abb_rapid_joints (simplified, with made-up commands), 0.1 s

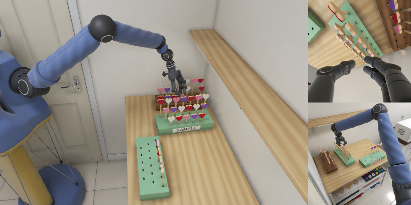R joints -19 133 -13 90 -59 16 107, 607 -922 286, -1 -41 -91, 100 -6 1, 22, tips 0 -23 177, 15 21 178, -15 22 178. Torso joints 698. Base. Camera -531 -1324 1119, 70 37 -61, 47 -88 0
MoveAbsJ [-19.0,132.6,-13.1,90.4,-59.5,15.7,106.9], v10, fine, tool0;
g_MoveTo 21.7;
Set_thumb [0.0,-22.8,176.8];
Set_index [15.2,21.5,178.4];
Set_middle [-15.2,21.5,178.1];
Set_torso [698.0];
Set_base [0.0,0.0,0.0];

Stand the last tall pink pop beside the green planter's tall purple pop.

MoveAbsJ [-23.1,133.7,-10.4,87.6,-55.2,15.6,100.9], v300, fine, tool0;
g_MoveTo 22.4;
Set_thumb [0.0,-23.2,176.7];
Set_index [15.2,20.8,178.4];
Set_middle [-15.2,21.6,178.1];
Set_torso [697.1];
Set_base [0.1,0.1,0.0];
